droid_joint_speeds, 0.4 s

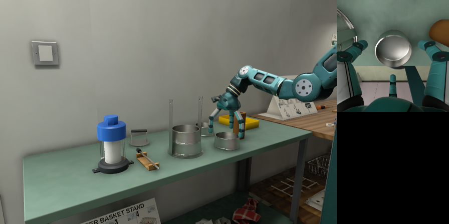R joints 116 33 70 36 -83 118, -83 -486 76, 0 0 -100, -61 79 0, 126, tips 0 -71 153, 62 36 153, -62 36 152. Torso joints 768. Base. Camera 831 -138 363, -79 -57 -22, -59 81 0

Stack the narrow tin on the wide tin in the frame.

[0.00, 0.00, -0.24, 0.02, 0.20, -0.15, 0.21, 0.000, -0.002, 0.000, -0.007, -0.004, 0.000, 0.005, -0.003, 0.000, 0.000, 0.000, 0.000, 0.000]
